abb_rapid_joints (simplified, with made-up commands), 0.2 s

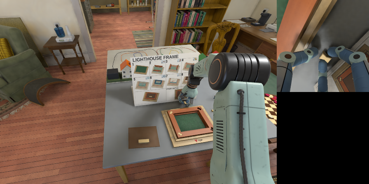R joints 21 42 82 1 52 -24, 510 -209 16, -7 -1 -100, 100 4 -7, 21, tips 0 -19 147, 16 9 146, -16 9 146. Torso joints 260. Base. Camera 53 197 659, 69 -11 -72, -17 -99 0
MoveAbsJ [20.6,41.6,81.6,1.3,52.3,-23.9], v10, fine, tool0;
g_MoveTo 21.5;
Set_thumb [0.0,-18.6,146.6];
Set_index [16.5,9.4,146.3];
Set_middle [-16.3,9.1,146.4];
Set_torso [259.7];
Set_base [0.0,0.0,0.0];

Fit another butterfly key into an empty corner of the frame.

g_MoveTo 13.5;
Set_thumb [0.0,-13.6,146.6];
Set_index [12.5,7.4,146.3];
Set_middle [-12.3,7.1,146.4];
Set_base [0.0,-0.2,0.0];
